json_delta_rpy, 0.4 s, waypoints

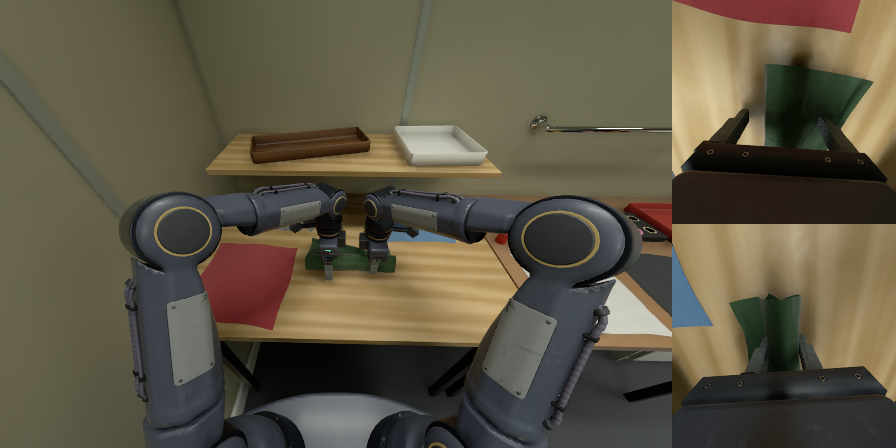R 471 -108 15, 0 0 -100, -100 3 0, 38. L 479 17 15, -3 -1 -100, 100 -3 -3, 100. Base. Head 0 42. Camera 56 0 549, 74 0 -67, 0 -100 0

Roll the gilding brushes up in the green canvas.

{"right": {"position": {"x": 0.8, "y": -0.2, "z": -0.7}, "rotation": {"roll": -0.4, "pitch": 0.0, "yaw": 0.0}, "grip": 0.32}, "left": {"position": {"x": -2.3, "y": 0.8, "z": -1.7}, "rotation": {"roll": 0.4, "pitch": -0.1, "yaw": 0.2}}, "head": {"pan": 0.0, "tilt": 0.1}}
